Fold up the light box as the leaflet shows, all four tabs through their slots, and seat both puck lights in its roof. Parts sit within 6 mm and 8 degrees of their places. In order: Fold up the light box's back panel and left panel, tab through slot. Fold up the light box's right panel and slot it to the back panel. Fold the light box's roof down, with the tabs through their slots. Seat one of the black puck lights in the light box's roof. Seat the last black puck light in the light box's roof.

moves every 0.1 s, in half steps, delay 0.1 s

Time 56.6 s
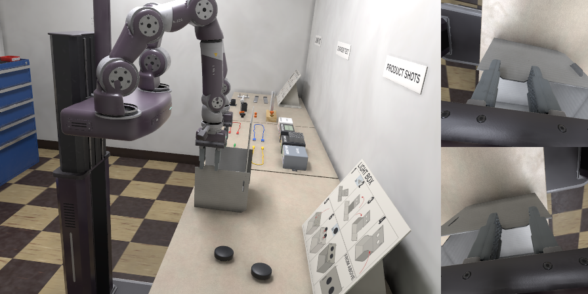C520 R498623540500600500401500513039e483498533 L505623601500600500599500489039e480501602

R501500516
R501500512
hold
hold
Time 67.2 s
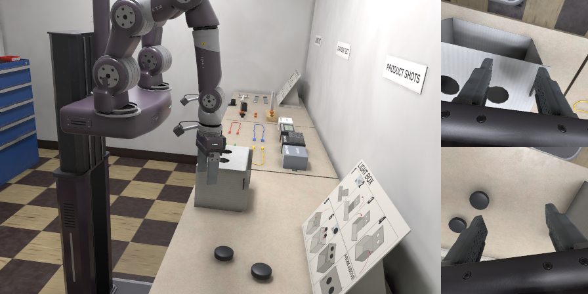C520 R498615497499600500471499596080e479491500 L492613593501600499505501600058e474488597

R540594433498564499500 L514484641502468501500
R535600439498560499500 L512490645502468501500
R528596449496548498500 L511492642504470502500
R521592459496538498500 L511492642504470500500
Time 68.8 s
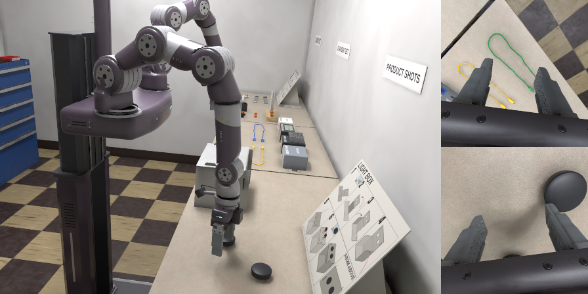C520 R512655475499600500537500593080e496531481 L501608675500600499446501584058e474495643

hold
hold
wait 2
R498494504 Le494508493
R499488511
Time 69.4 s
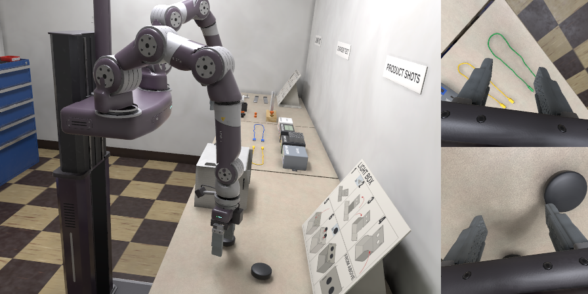C520 R512655475499600500537500593080e496531481 L501608675500600499446501584058e474495643

R504488530 L498498499
R510490549
R513496563
R513500568
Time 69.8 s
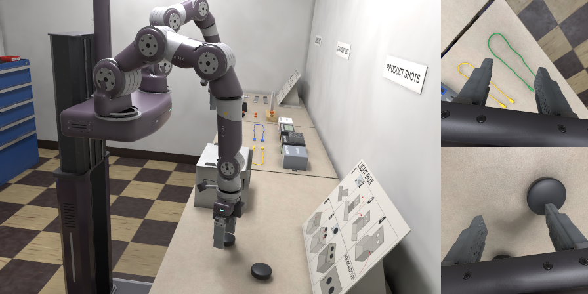C520 R513653483500600500537501593080e497529486 L501608675500600500446500584058e473496642

R508502554
R506502536
R501500516
hold
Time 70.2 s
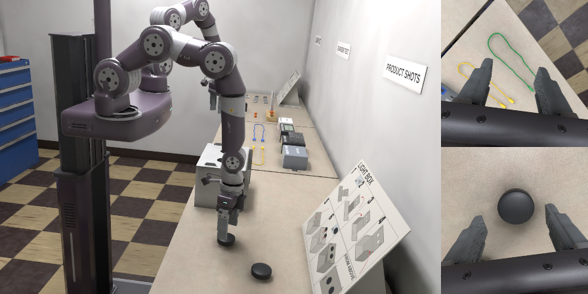C520 R515654493499600499537501593080e499529495 L502608675500600499446501584058e473496642

hold
hold
hold
hold
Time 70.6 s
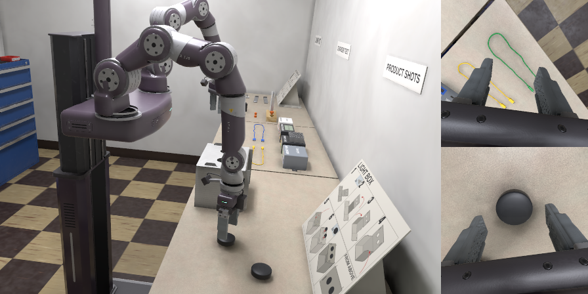C520 R515654493499600500537500593080e499529496 L501608675500600499446501584058e473496642

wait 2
R499508497
R497520497501500498495
R496530498
R496534498
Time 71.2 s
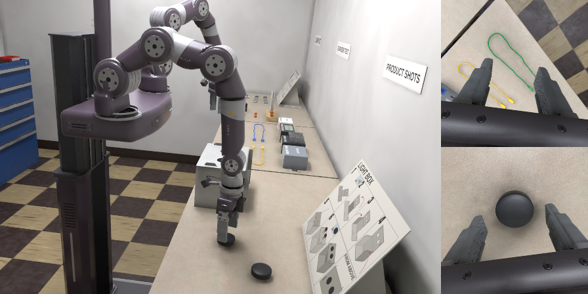C520 R515657493500600500537500593080e500531495 L501608675500600499446501584058e473496642

R498530499
R498520499
R498510499
R498502499500500500495
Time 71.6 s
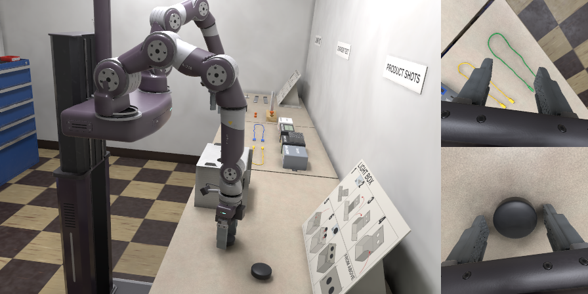C520 R515662493500600500537500593075e501537495 L502608675500600499446501584058e473496642

hold
R498498499500500500495
hold
R498498499500500500495
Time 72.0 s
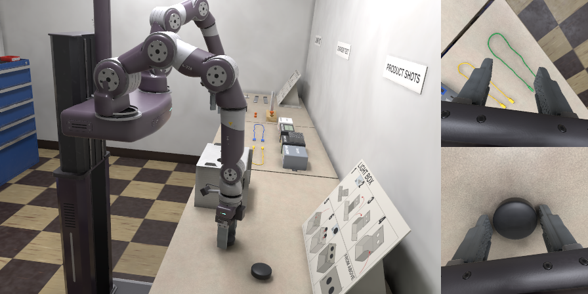C520 R515662493500600500537500593065e501537495 L501608675500600499446501584058e473496642

hold
R498498499500500500495
hold
R498500499501500498495
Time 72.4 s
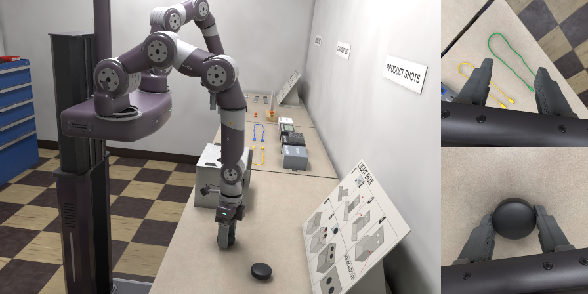C520 R515662493500600500537500593055e501537495 L501608675500600499446501584058e473496642

hold
hold
hold
R498492499500500500495
R498480499
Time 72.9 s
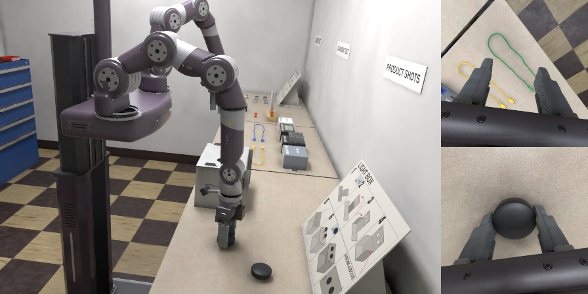C520 R515662493500600500537500593054e501537495 L501608675500600499446501584058e473496642

R497458503500498500500
R497436507500494500500
R494412517500488500500
R494396528500480500500
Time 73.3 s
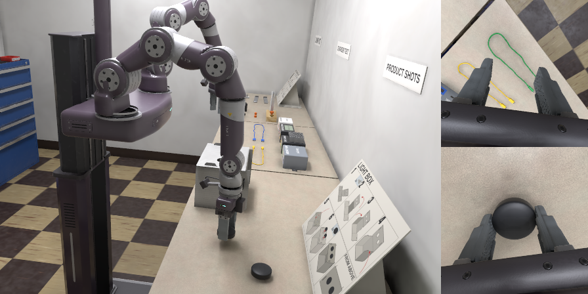C520 R515655494501600500535500594054e499529496 L502608675500600499446500584058e473496642

R492388545499470502500
R493388558501462503500
R492394574501458503500
R494404585502458501500
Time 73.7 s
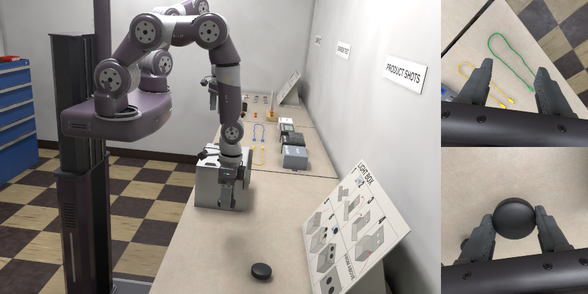C520 R513632503501600499516501599054e492509504 L501608675500600499446500584058e473496642

R495414597502456501500
R496424604501456503500
R496434613502458501500
R496444617502458501500
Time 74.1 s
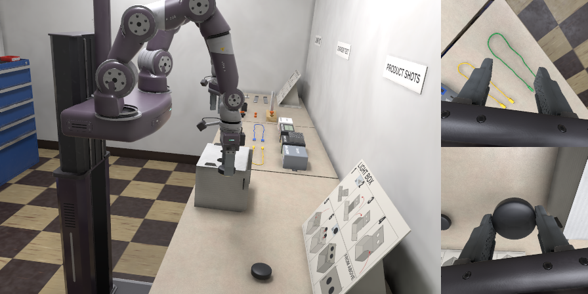C520 R512614522501600499485501599054e482494517 L501608675500600499446500584058e473496642

R496456622502456501500
R499466625504456502500
R498480627504458502500
R500490628502460501500
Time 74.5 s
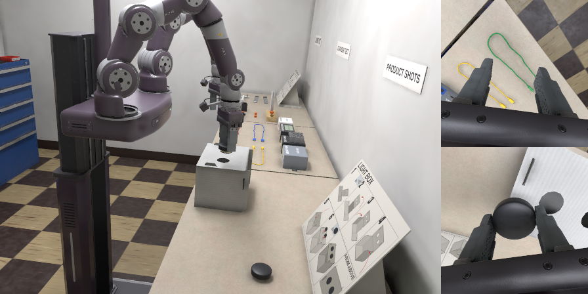C520 R512605547501600499456501590054e476490530 L501608675500600499446500584058e473496642

R501502622502466501500
R501508611502474501500
R501512589503484499500
R499514568503492499500
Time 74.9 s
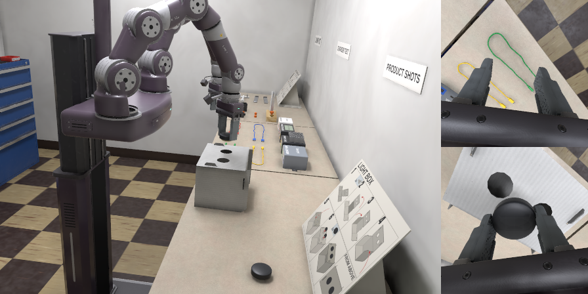C520 R512604572500600499436501577054e476495544 L501608675500600499446500584058e473495642

R500512544
R501510527
R499504513
hold
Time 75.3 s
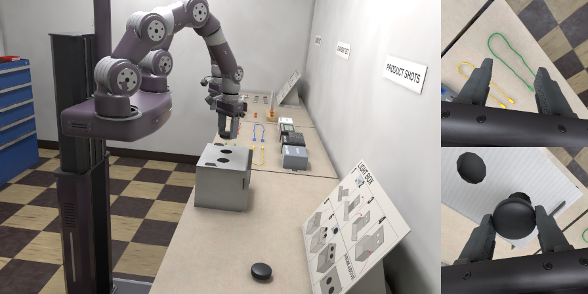C520 R512607583500600500433500574054e476500550 L501608675500600499446501584058e473495642

hold
hold
R498508499
R500520500
R499536502
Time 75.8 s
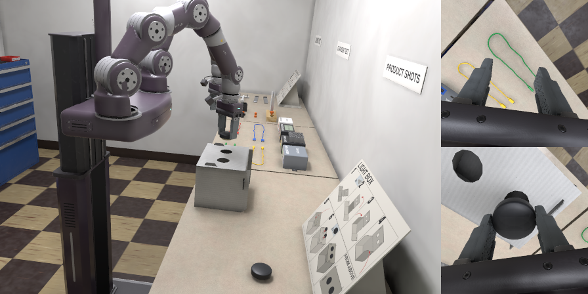C520 R512608584500600500433500575054e477501551 L501608675500600499446501584058e473495642

R498548504
R497548503
R497540501
R498528499
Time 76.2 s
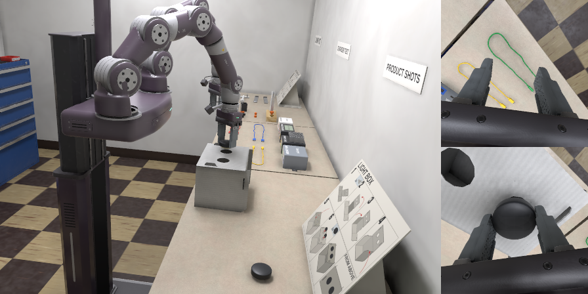C520 R512617584500600500433500575054e479507553 L502608675500600499446501584058e473495642

R499520497
R499510497
R496506498
hold
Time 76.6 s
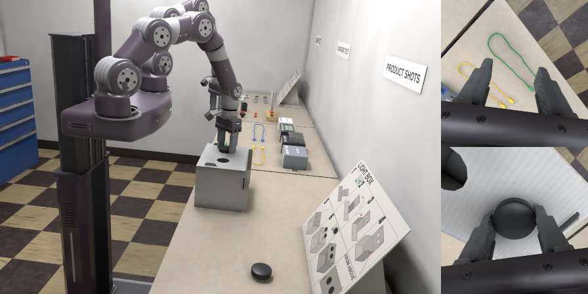C520 R512622584500600500433500575054e481511555 L501608675500600499446501584058e473495642

hold
hold
R499498497500500500522
hold
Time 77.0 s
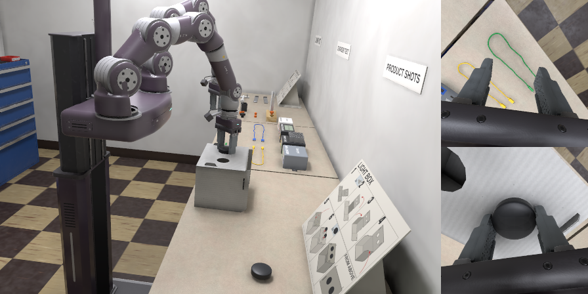C520 R512623585500600500433500575057e481511555 L501608675500600499446501584058e473495642

hold
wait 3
R498488499
R498478495
R499462482500502500500
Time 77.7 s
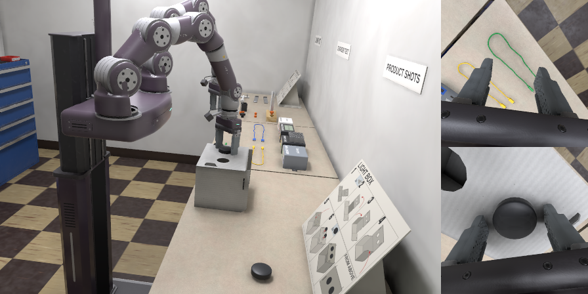C520 R512622585500600500433500575076e480511555 L501608675500600499446501584058e473495642

R503452464500506500500
R507446437500514500500
R512450413500520500504
R516462389500530500500
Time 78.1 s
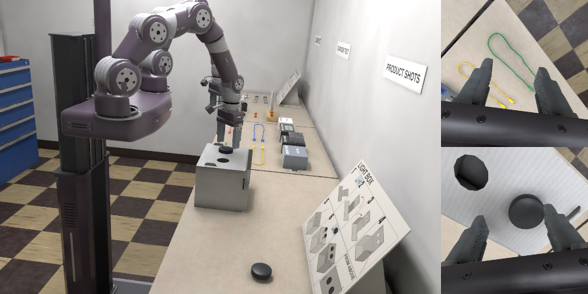C520 R514613578500600500437500578076e479503549 L501608675500600499446501584058e473495642

R519476372500536500500
R520490366498538499500
R520500366497538501500
R520508366497536501500
